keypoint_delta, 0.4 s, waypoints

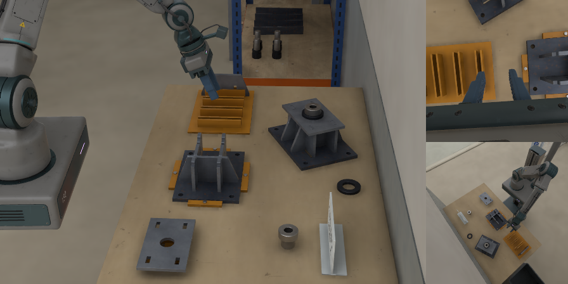R -25 794 1541, 37 93 -4, -10 0 -99, 38. Base. Camera 935, -2 53 85, 100 4 0

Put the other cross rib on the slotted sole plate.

R508502653502499501502499501 B500500500
